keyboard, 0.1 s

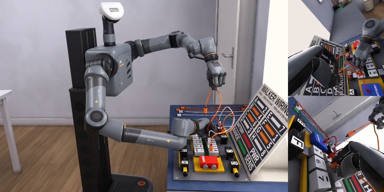R 270 564 1136, 53 82 21, 47 -49 73, 0, tips 12 41 122, 24 58 127, 6 51 124, -13 48 121. L 312 364 1211, 0 100 -1, -29 1 96, 0, tips 18 -38 108, 24 -50 109, 6 -45 64, -14 -43 56. Base. Camera 623, -1 30 95, 100 5 0

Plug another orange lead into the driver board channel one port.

R> f1 s1 e1
